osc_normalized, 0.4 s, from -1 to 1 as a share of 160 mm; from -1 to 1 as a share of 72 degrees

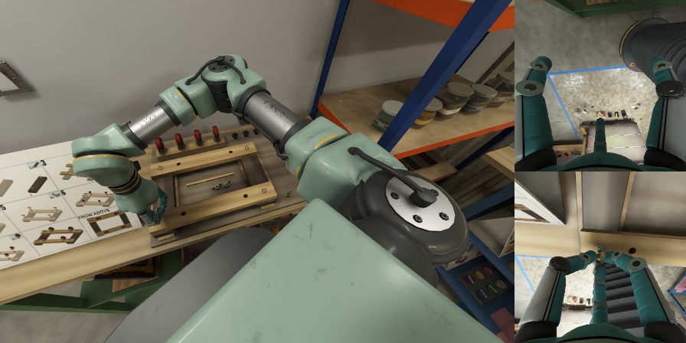R 445 5 101, 0 0 -100, -76 -65 0, 12, tips 0 -15 147, 11 6 147, -13 7 147. L 347 396 281, 0 0 -100, 0 -100 0, 142, tips 0 82 147, 71 -41 147, -71 -41 147. Base. Head -42 52. Camera 81 -48 598, 45 -42 -79, -68 -74 0

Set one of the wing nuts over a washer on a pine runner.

[0.009, -0.005, -0.108, 0.000, 0.000, 0.000, 1.00, 0.000, 0.000, 0.000, 0.000, 0.000, 0.000, 0.000, 0.000, 0.000, 0.000, 0.000, 0.000, 0.000, 0.000, 0.000, -1.00, 0.000, 0.000, 0.000, 0.000, 0.000, 0.000, 0.000, 0.000, 0.000, 0.000, 0.000, 0.000, 0.000, 0.000]
